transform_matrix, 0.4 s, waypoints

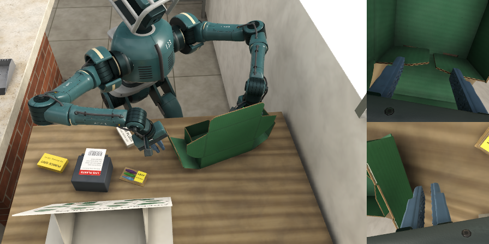R 431 -205 107, 9 33 -94, -24 -91 -34, 11. L 532 141 90, 1 0 -100, -96 28 -1, 66. Base. Camera 996 -550 1061, -50 40 -77, 61 79 2
right matrix: 0.968 -0.238 0.086 0.431 -0.253 -0.911 0.325 -0.205 0.001 -0.337 -0.942 0.107; gripper: 0.011
left matrix: -0.281 -0.960 0.006 0.532 -0.960 0.281 -0.001 0.141 0.000 -0.006 -1.000 0.090; gripper: 0.066
base: 0.000 0.000 0.000

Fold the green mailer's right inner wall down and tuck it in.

right matrix: 0.962 -0.261 0.075 0.443 -0.271 -0.920 0.284 -0.167 -0.005 -0.293 -0.956 0.090; gripper: 0.023
left matrix: -0.281 -0.960 -0.004 0.530 -0.960 0.281 0.001 0.142 0.000 0.004 -1.000 0.078
